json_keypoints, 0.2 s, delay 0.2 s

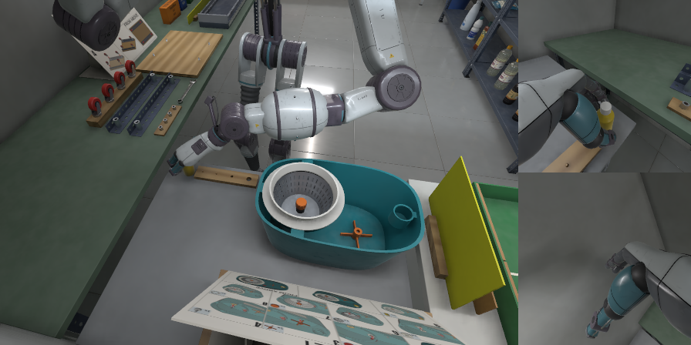R 726 -32 779, 68 60 -43, 70 -71 11, 119, tips 21 -14 152, 30 130 154, 6 130 155. L 512 -87 69, -19 -51 -84, -94 35 0, 56, tips 21 -20 153, 34 -96 155, 9 -96 154. Camera 973 385 749, -57 -26 -78, -38 92 -2
{"right": {"points": [645.2, -103.4, 830.9, 678.0, 17.5, 771.4, 774.8, -81.1, 786.8], "thumb": [21.3, -13.6, 151.9], "index": [29.9, 129.6, 153.6], "middle": [5.8, 130.3, 154.5]}, "left": {"points": [534.5, -25.5, 169.1, 476.0, -73.7, 68.6, 547.3, -100.2, 68.6], "thumb": [21.3, -19.6, 153.3], "index": [33.6, -96.2, 154.8], "middle": [8.8, -95.9, 154.5]}}

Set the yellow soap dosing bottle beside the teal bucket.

{"right": {"points": [645.3, -103.5, 830.6, 678.1, 17.4, 771.1, 774.9, -81.2, 786.5], "thumb": [21.2, -13.5, 151.9]}, "left": {"points": [534.6, -25.6, 169.1, 482.0, -76.0, 68.6, 541.5, -98.1, 68.5], "thumb": [21.4, -26.2, 153.3], "index": [33.6, -88.3, 154.8], "middle": [8.8, -88.9, 154.5]}}
